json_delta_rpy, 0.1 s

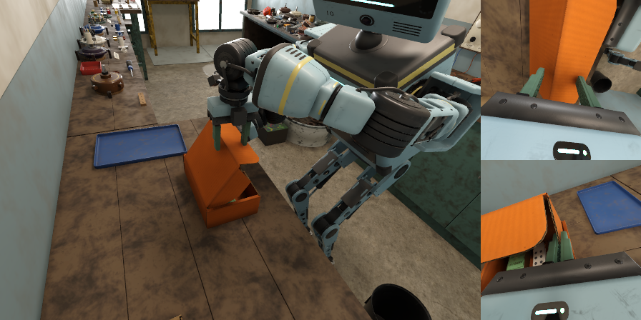R 581 -45 121, 92 -5 -39, -7 -100 -3, 2. L 585 81 198, 1 0 -100, -100 3 -1, 62. Base. Camera 800 556 574, -36 -68 -64, -91 41 7

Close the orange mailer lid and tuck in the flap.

{"right": {"grip": 0.03}, "left": {"position": {"x": 3.8, "y": -0.7, "z": -5.4}, "rotation": {"roll": 0.1, "pitch": -1.1, "yaw": 0.0}, "grip": 0.55}}
